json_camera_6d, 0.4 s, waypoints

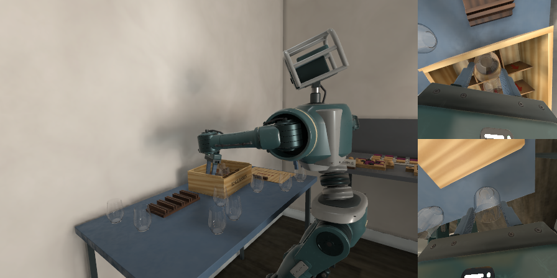R 541 164 1383, 14 99 2, 78 -12 62, 58. L 8 191 1261, -14 99 10, -41 -15 90, 57. Base. Camera 1281, -4 -99 -15
{"right": {"position": [0.541, 0.164, 1.383], "rotation": [-0.613, 0.070, 0.787, 0.778, -0.124, 0.616], "gripper": 0.058}, "left": {"position": [0.008, 0.191, 1.261], "rotation": [-0.904, -0.085, -0.420, -0.405, -0.147, 0.902], "gripper": 0.057}, "base": [0.000, 0.000, 0.000]}

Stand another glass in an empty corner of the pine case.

{"right": {"position": [0.541, 0.164, 1.382], "rotation": [-0.613, 0.068, 0.787, 0.778, -0.123, 0.616], "gripper": 0.052}, "left": {"position": [0.007, 0.198, 1.264], "rotation": [-0.905, -0.084, -0.418, -0.404, -0.142, 0.903], "gripper": 0.051}, "base": [0.000, 0.000, 0.000]}
